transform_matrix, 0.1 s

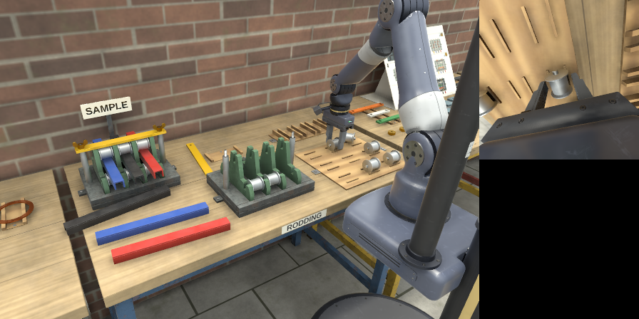R 476 -97 27, 0 0 -100, 100 1 0, 50. Base. Camera -373 806 633, 75 -44 -50, -51 -86 0
matrix: -0.006 1.000 -0.002 0.476 1.000 0.006 -0.003 -0.097 -0.003 -0.002 -1.000 0.027; gripper: 0.050
base: 0.000 0.000 0.000

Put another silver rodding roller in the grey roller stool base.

matrix: -0.006 1.000 -0.001 0.475 1.000 0.006 -0.003 -0.097 -0.003 -0.001 -1.000 0.023
